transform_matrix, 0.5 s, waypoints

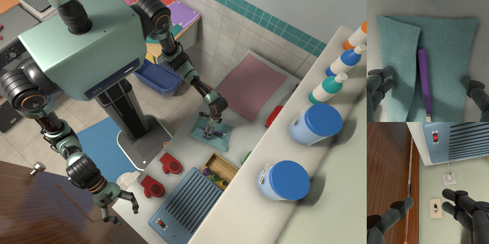R 511 -260 1211, 77 0 -64, 0 100 0, 45, tips 0 -32 145, 12 31 146, -12 30 146. L 403 298 888, 7 -14 -99, -43 89 -15, 106, tips 0 62 145, 12 -61 146, -12 -63 146. Base. Camera 617 -85 2033, -28 24 -93, 65 76 0
right matrix: -0.644 0.000 0.765 0.511 0.000 1.000 0.000 -0.260 -0.765 0.000 -0.644 1.211; gripper: 0.045; thumb: 0.000 -0.032 0.145; index: 0.012 0.031 0.146; middle: -0.012 0.030 0.146
left matrix: -0.898 -0.434 0.066 0.403 -0.439 0.887 -0.140 0.298 0.003 -0.155 -0.988 0.888; gripper: 0.106; thumb: 0.000 0.062 0.145; index: 0.012 -0.061 0.146; middle: -0.012 -0.063 0.146
base: 0.000 0.000 0.000

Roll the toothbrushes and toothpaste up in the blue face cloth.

right matrix: -0.644 0.000 0.765 0.511 0.000 1.000 0.001 -0.260 -0.765 0.001 -0.644 1.211; index: 0.012 0.031 0.147; middle: -0.012 0.031 0.146
left matrix: -0.899 -0.434 0.065 0.405 -0.439 0.889 -0.128 0.295 -0.002 -0.143 -0.990 0.886; gripper: 0.093; thumb: 0.000 0.051 0.147; index: 0.012 -0.054 0.148; middle: -0.012 -0.053 0.148
